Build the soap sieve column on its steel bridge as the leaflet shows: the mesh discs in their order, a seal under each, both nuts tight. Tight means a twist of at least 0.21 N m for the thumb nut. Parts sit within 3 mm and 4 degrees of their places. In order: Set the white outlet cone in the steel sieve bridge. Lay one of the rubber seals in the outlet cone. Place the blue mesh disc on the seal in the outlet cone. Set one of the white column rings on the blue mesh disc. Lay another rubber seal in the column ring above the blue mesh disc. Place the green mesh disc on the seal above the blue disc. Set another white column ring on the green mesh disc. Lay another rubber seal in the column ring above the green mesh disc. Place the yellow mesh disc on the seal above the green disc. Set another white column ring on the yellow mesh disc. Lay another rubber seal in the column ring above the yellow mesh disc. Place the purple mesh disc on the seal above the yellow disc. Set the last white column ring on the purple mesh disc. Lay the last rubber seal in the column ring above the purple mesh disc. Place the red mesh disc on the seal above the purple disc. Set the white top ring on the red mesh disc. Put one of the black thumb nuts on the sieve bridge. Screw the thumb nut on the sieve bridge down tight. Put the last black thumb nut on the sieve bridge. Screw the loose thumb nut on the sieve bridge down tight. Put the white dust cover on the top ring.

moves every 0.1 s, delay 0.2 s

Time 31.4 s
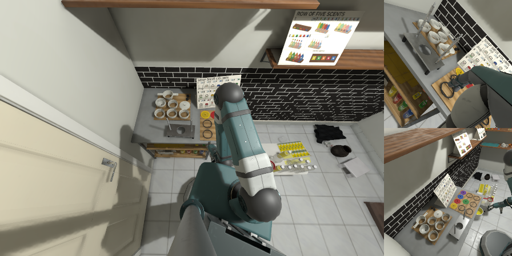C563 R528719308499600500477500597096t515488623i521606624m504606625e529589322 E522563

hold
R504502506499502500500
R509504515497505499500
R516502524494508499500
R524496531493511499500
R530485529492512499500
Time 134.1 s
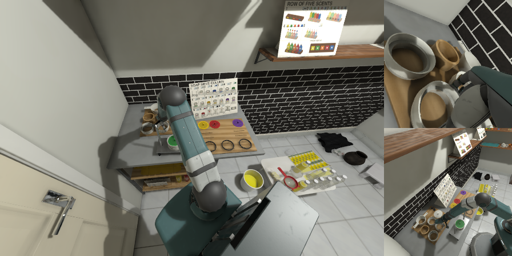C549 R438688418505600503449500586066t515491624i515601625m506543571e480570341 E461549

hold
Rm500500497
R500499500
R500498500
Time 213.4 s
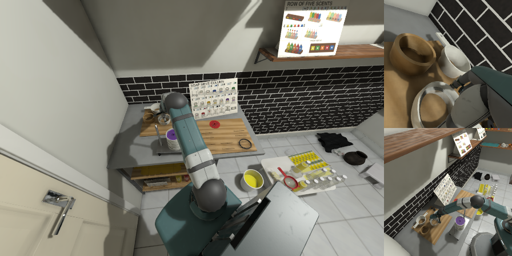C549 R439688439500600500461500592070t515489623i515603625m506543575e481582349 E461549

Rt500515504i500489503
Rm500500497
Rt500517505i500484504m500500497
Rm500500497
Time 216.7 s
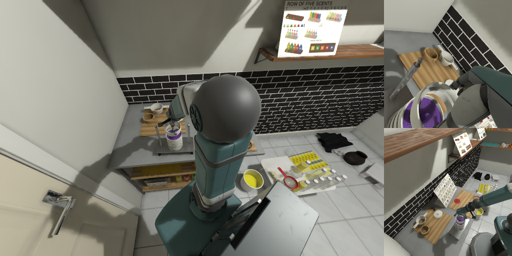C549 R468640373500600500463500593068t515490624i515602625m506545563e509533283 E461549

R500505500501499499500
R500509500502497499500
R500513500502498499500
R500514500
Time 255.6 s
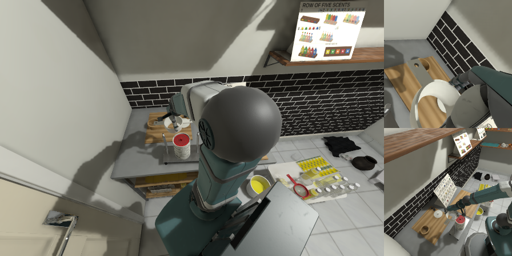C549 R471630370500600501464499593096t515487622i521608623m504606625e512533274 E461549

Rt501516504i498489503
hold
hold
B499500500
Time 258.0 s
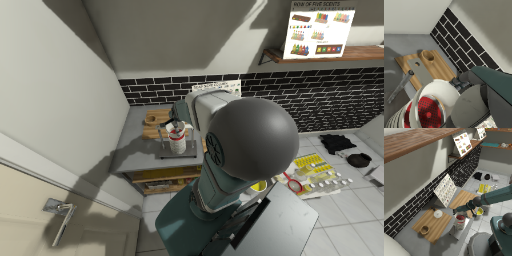C549 R473633366500600500464500593096t515486622i521608623m504606625e514533271 E461549

hold
R500500501499501500500
R501500500
R501501500500501501500
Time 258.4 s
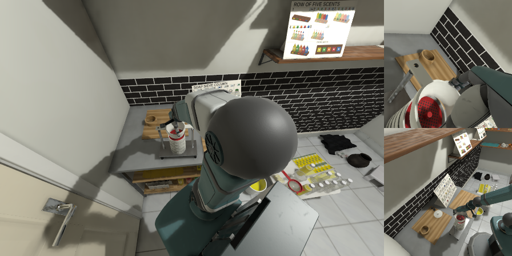C549 R473634365500600500464500593096t514486622i522608623m504606625e513533271 E461549

hold
R500501500
R500502500
R500503500
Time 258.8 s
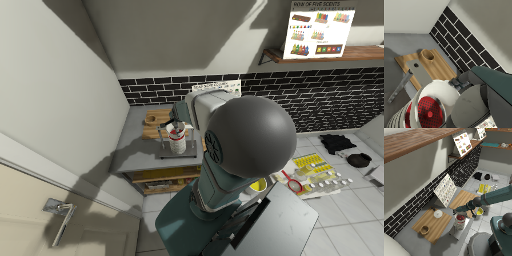C549 R474634366499600499466500594096t514486622i522608623m504606625e513533271 E461549

R500503500t501516504i498489503
R500503500
R500503500
R500503500
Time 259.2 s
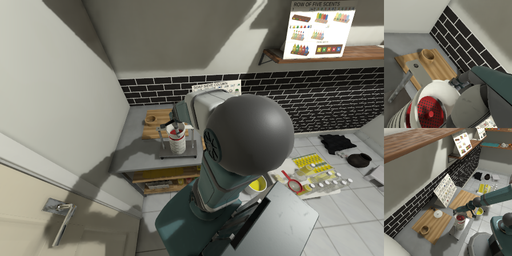C549 R473635366499600500466500594096t514486622i522608624m504606625e513533272 E461549

R500502500
R501502500
R501503500
R500503500
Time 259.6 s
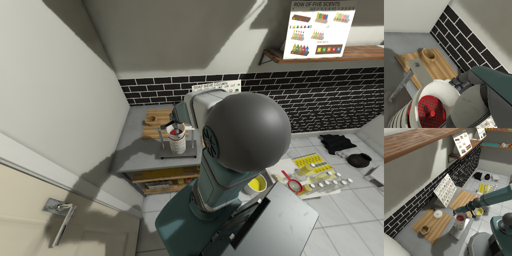C549 R473637365499600499466500594096t515486622i521608623m504606625e513533273 E461549

R500503500
R500503500
R500503500
R500502500
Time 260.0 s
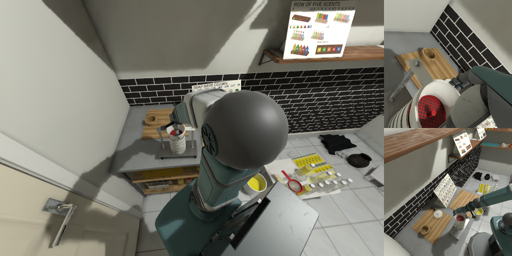C549 R474638365499600499466500594096t515486622i521608623m504606625e512533274 E461549

R500502500
hold
R500501500
hold
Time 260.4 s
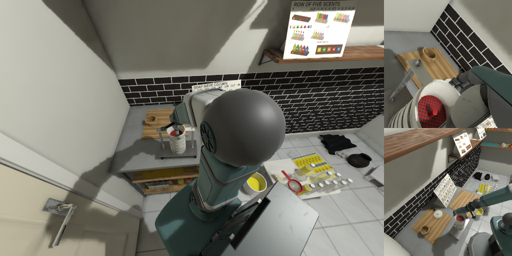C549 R473639365499600500466500594096t515486622i521608623m504606625e512533275 E461549

hold
Rt500508503i500495502m500497501
Rt500499500i500499500m500499500
Rt500497498i500502498m500502499
Rt500496498i500507497m500504498
Rt500492495i500511492m500508495
Rt501490493i500513490m500512493
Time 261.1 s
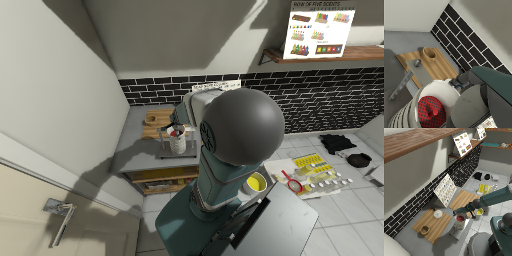C549 R473639366499600500466500594096t515484621i521608623m504606625e512533275 E461549

Rt500493495i500507494
Rt500498498i500502499
R501495500m500501499
R501487500
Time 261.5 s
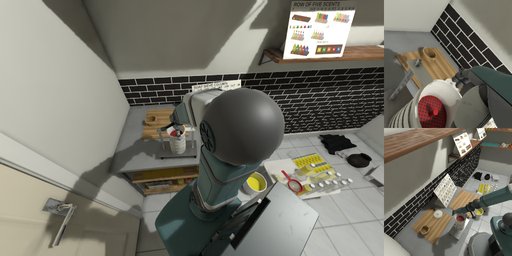C549 R473639365499600499466500594096t516475616i521620615m504618618e512533275 E461549

R500481500
R500480500
R500485500
R500493500
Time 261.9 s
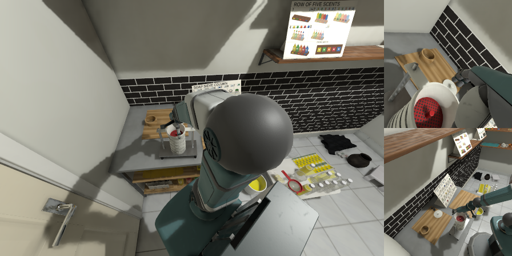C549 R474635365499600500466500594096t515475616i521619617m504619617e513533271 E461549

R500498501
hold
hold
Ri500499500m500499500
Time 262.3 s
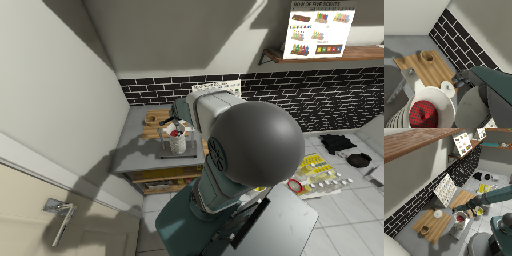C549 R474631365499600500466500594096t515475616i521619617m504619617e514533269 E461549

Rt500503502i498496502m500484504
Rt501507505i496492505m500448493
Rt502510507i495488507m502432471
Rt501510506m503444456
Rm502473467
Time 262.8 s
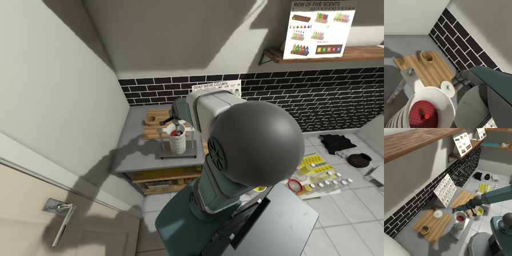C549 R474631366499600500466500594096t515478617i519615618m504600620e514533269 E461549

Rt499504501m501493485
Rm500498493
Rt499500500
R500495502t499516501i499489501
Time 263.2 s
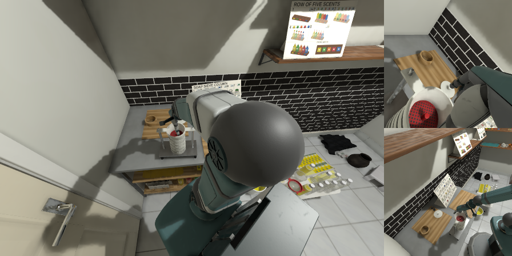C549 R474631366499600500466500594072t516488623i516606624m506544579e514533269 E461549

R500487507500500500500t499517502
R501486518501500499500t500515501i500487501
R501493532501499497500t500511500i500488500
R501502544501498496500t500511499i500487500
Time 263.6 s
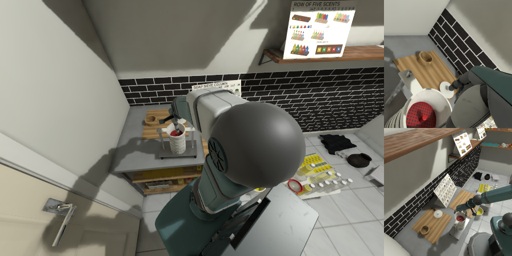C549 R474628367499600500466500594056t515499625i515596625m506543575e514533269 E461549

R501508550502498496500t500512500i500488500
R502512550503498496500t500502500i500498500
R502515549503497496500t500506500i500494500m500500498
R501519549504496496500t500502500i500496500m500500499
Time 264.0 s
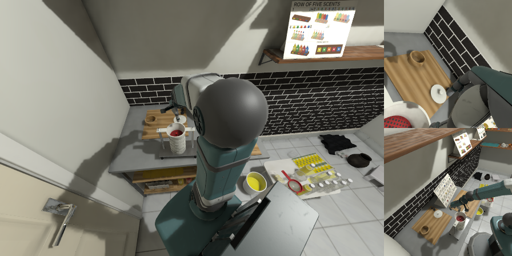C549 R474628384505600501464501593035t515513624i515582625m506543575e509533284 E461549

R501523547504496496500
R501525545504496496500t500501500i500497500
R500527545504496496500t501507499i501492499m500500499
R500527545504496496500t500501500i500499500m500500501
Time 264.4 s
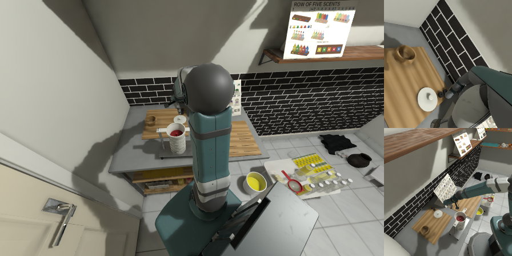C549 R474636405511599505459500591029t515516624i515577625m506543574e504537304 E461549

R500528544504495496500i500502500
R500528544504495496500
R500528544503496496500
R501528544503496496500
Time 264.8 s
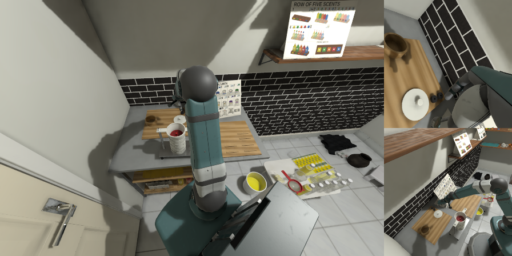C549 R474647424517598510453499588025t515519624i516574625m506543574e500547324 E461549

R501528544504495496500
R500528543504495496500
R500528543503496496500
R500528544503496496500
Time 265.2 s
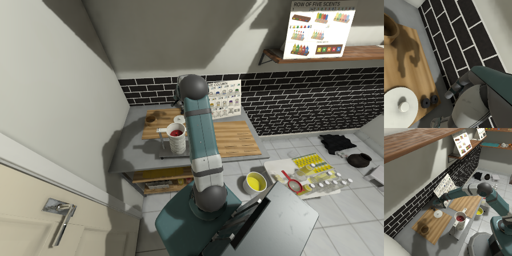C549 R475659444522596515448499585027t515518624i515577625m506543574e497561340 E461549

R500529543503495496500
R500530539503496496500
R500529532503496497500
R500526523503497498500
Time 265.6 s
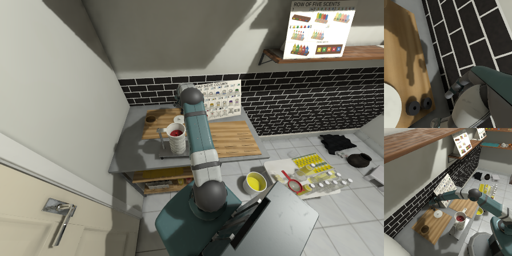C549 R475672463527594519442500582027t515518624i515577625m506543574e496582353 E461549

R500521513502499499500
R500514505
R499506502
hold
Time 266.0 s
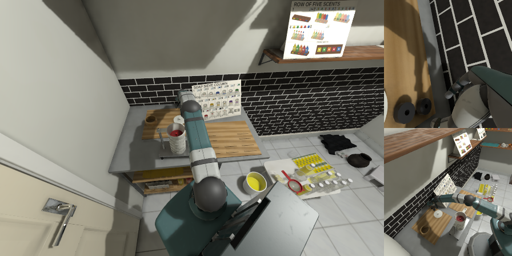C549 R475683473530593522439500580027t515518624i515577625m506543574e495600360 E461549

hold
hold
R499506499
R499513499500499500500
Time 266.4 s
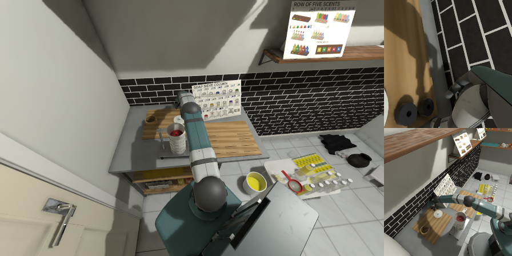C549 R475685474530593523439500580027t515518624i515577625m506543574e495602360 E461549

R499517499
R499517500
R500516500
R500512500
